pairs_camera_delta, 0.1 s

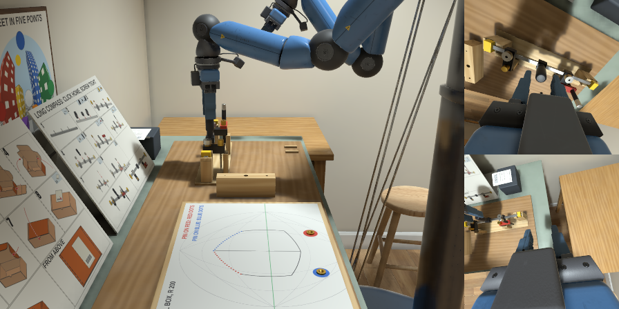R 79 -356 1531, -59 76 27, 3 -32 95, 40. L -63 -115 1306, 1 95 32, -17 -31 93, 42. Base. Camera 475, -1 -95 -32

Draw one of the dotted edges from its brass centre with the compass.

R: position x=+0 y=+0 z=+0 | L: position x=+1 y=+25 z=+8 | base forward=+0 left=+0 turn_left=+0.0
